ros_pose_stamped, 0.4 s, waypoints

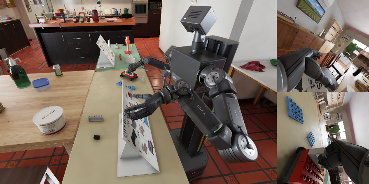R 299 -547 831, 39 -47 -79, 91 35 24, 0, tips 10 31 103, 18 38 104, 5 42 104, -9 36 47, -18 35 43. L 513 236 1095, 81 -55 -23, -56 -83 1, 81, tips 13 10 103, 18 -89 104, 3 -89 105, -11 -90 102, -24 -88 86. Base. Camera 627 644 1425, -28 -79 -55, -94 34 -1
right_pose: {position: {x: 0.2989, y: -0.5469, z: 0.8311}, orientation: {x: 0.566, y: 0.759, z: -0.075, w: 0.313}}
right_gripper: {position: 0.0000}
right_thumb: {thumb_x: 0.0098, thumb_y: 0.0313, thumb_z: 0.1032}
right_index: {index_x: 0.0182, index_y: 0.0379, index_z: 0.1039}
right_middle: {middle_x: 0.0051, middle_y: 0.0420, middle_z: 0.1038}
right_ring: {ring_x: -0.0087, ring_y: 0.0363, ring_z: 0.0468}
right_little: {little_x: -0.0184, little_y: 0.0353, little_z: 0.0427}
left_pose: {position: {x: 0.5131, y: 0.2357, z: 1.0954}, orientation: {x: 0.749, y: -0.227, z: 0.594, w: 0.185}}
left_gripper: {position: 0.0806}
left_thumb: {thumb_x: 0.0126, thumb_y: 0.0103, thumb_z: 0.1033}
left_index: {index_x: 0.0177, index_y: -0.0890, index_z: 0.1043}
left_middle: {middle_x: 0.0033, middle_y: -0.0895, middle_z: 0.1053}
left_ring: {ring_x: -0.0106, ring_y: -0.0901, ring_z: 0.1021}
left_little: {little_x: -0.0237, little_y: -0.0879, little_z: 0.0858}
base: {forward: 0.0000, left: 0.0000, turn_left: 0.000}

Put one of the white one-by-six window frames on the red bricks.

right_pose: {position: {x: 0.2991, y: -0.5498, z: 0.8246}, orientation: {x: 0.566, y: 0.760, z: -0.074, w: 0.310}}
right_thumb: {thumb_x: 0.0099, thumb_y: 0.0302, thumb_z: 0.1033}
right_index: {index_x: 0.0184, index_y: 0.0389, index_z: 0.1038}
right_middle: {middle_x: 0.0048, middle_y: 0.0432, middle_z: 0.1039}
right_ring: {ring_x: -0.0090, ring_y: 0.0358, ring_z: 0.0465}
right_little: {little_x: -0.0179, little_y: 0.0348, little_z: 0.0431}
left_pose: {position: {x: 0.5141, y: 0.2339, z: 1.0957}, orientation: {x: 0.750, y: -0.228, z: 0.593, w: 0.184}}
